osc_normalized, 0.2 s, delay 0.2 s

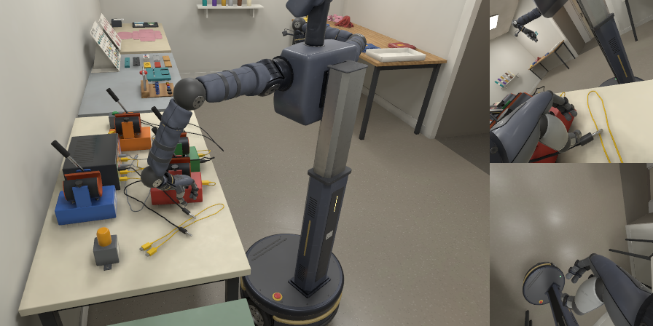R 442 -372 1132, -24 63 -74, -14 -77 -62, 28, tips 15 25 124, 24 68 126, 6 68 125, -10 40 66, -22 39 60. L 130 524 869, 3 -21 -98, -21 95 -21, 26, tips 15 -26 124, 24 -67 125, 6 -67 126, -10 -40 66, -22 -39 60. Base. Camera -824 1115 1711, 63 -57 -52, -66 -75 4

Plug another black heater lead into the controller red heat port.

[0.000, 0.000, 0.000, 0.000, 0.000, 0.000, 0.42, 0.000, 0.000, 0.000, 0.000, 0.000, 0.000, 0.000, 0.000, 0.000, 0.000, 0.000, 0.000, 0.000, 0.000, 0.000, 0.014, 0.037, -0.112, 0.037, 0.082, -0.013, 0.44, 0.000, 0.000, 0.000, 0.000, 0.000, 0.000, 0.000, 0.000, 0.000, 0.000, 0.000, 0.000, 0.000, 0.000, 0.000, 0.000, 0.000, 0.000]
